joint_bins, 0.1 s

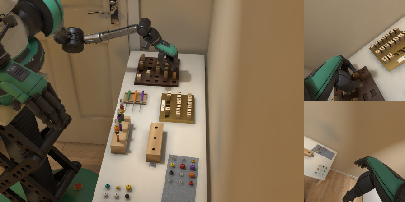R joints 98 79 -45 121 -88 104 -140, 367 -307 479, -1 0 -100, 100 0 -1, 96, tips 15 -12 123, 21 106 124, 4 106 125, -13 107 122, -28 104 102. L joints -1 34 20 106 32 -73 5, 456 462 83, 1 1 -100, -97 -22 -1, 12, tips 15 -28 124, 16 -67 125, 6 -43 74, -10 -41 65, -22 -40 58. Torso joints 305. Base. Camera 795 -789 1036, -24 71 -66, 95 31 0

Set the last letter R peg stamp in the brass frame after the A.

128 128 128 128 128 128 128 255 128 128 128 128 128 128 128 128 128 128 128 128 128 128 128 125 131 136 120 137 131 118 33 128 128 128 128 128 128 128 128 128 128 128 128 128 128 128 128 128 128 128
